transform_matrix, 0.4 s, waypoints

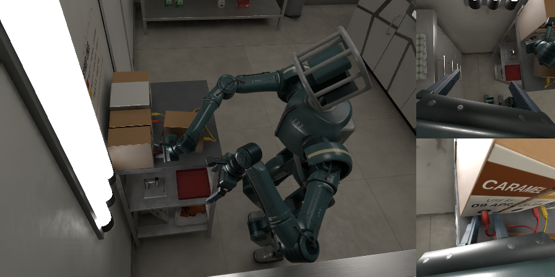R 650 -24 54, 60 -36 -71, 10 -85 52, 30. L 440 264 256, 43 -8 -90, -19 -98 0, 110. Base. Camera 536 818 1178, -8 -63 -77, -100 5 5
right matrix: 0.792 0.104 0.602 0.650 0.385 -0.850 -0.360 -0.024 0.474 0.517 -0.713 0.054; gripper: 0.030
left matrix: 0.880 -0.189 0.435 0.440 -0.170 -0.982 -0.083 0.264 0.443 -0.001 -0.897 0.256; gripper: 0.110
base: 0.000 0.000 0.000

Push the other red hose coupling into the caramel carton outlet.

right matrix: 0.824 0.099 0.558 0.611 0.326 -0.888 -0.325 -0.013 0.463 0.450 -0.764 0.137
left matrix: 0.881 -0.188 0.434 0.440 -0.169 -0.982 -0.082 0.264 0.442 -0.001 -0.897 0.256
